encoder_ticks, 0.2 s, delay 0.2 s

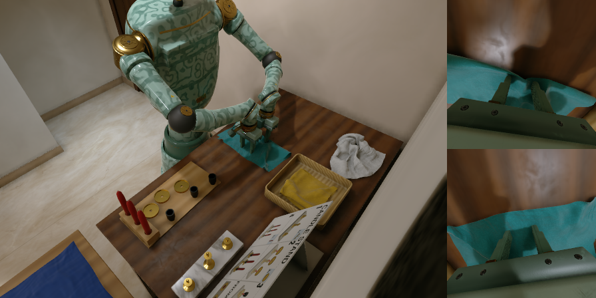R joints 76 10 -101 86 95 -89 18, 427 -1 15, 0 0 -100, -100 1 0, 42. L joints 50 27 -66 98 86 -106 5, 434 94 17, 0 -12 -99, 100 0 0, 42. Torso joints 313. Base. Camera 943 -691 897, -48 50 -72, 74 67 -2
2910,2166,904,3030,3125,1036,2249,42,2619,2355,1298,3167,3024,839,2100,42,313,0,0,2048

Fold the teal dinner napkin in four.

2902,2163,903,3022,3116,1042,2243,42,2613,2354,1297,3160,3013,849,2091,42,313,0,0,2048
